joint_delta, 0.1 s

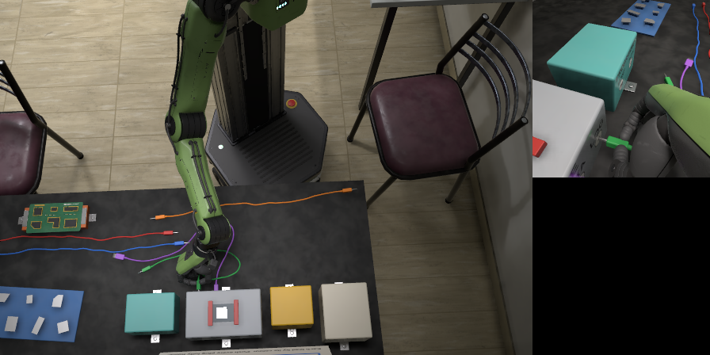R joints 15 33 62 -70 126, 488 -550 28, 49 -6 -87, -51 -83 -23, 1, tips 18 35 106, 19 56 108, 6 46 63, -10 44 56. Torso joints 755. Base. Camera 824 -518 1471, -32 20 -93, 56 83 -2

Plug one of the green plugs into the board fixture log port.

R501499499500499499t501509496i502490494m500500499r500500500 B500500500
